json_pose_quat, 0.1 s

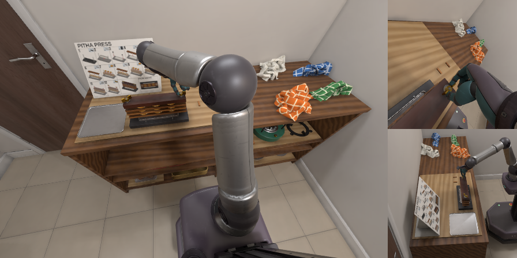R 573 106 172, 1 0 -100, 34 -94 0, 7, tips 13 30 124, 16 62 125, 6 43 70, -10 41 62, -22 40 56. Base. Camera 15 142 600, 60 -11 -80, -17 -98 0
{"arm": {"position": [0.573, 0.106, 0.172], "rotation": [0.001, 0.985, 0.175, 0.004], "gripper": 0.007, "thumb": [0.013, 0.030, 0.124], "index": [0.016, 0.062, 0.125], "middle": [0.006, 0.043, 0.070], "ring": [-0.010, 0.041, 0.062], "little": [-0.022, 0.040, 0.056]}, "base": [0.000, 0.000, 0.000]}

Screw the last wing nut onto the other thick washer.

{"arm": {"position": [0.573, 0.106, 0.171], "rotation": [0.002, 0.996, 0.090, 0.003], "gripper": 0.006, "thumb": [0.015, 0.032, 0.124], "index": [0.015, 0.062, 0.125], "little": [-0.021, 0.040, 0.056]}}
